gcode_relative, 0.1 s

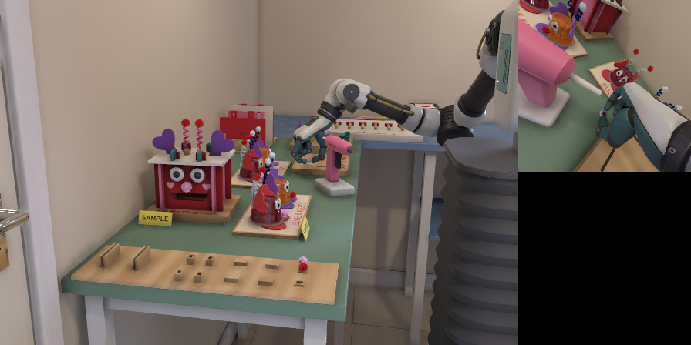R 477 -361 42, -2 1 -100, 91 42 -1, 5, tips 18 33 106, 18 61 108, 6 46 63, -10 43 56, -22 42 51. Base. Camera 343 1146 434, 17 -95 -27, -98 -18 0

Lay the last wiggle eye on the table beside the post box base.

G91 G1 X0.1 Y-0.3 Z-10.8 A0.0 B0.0 C0.0 S0.0
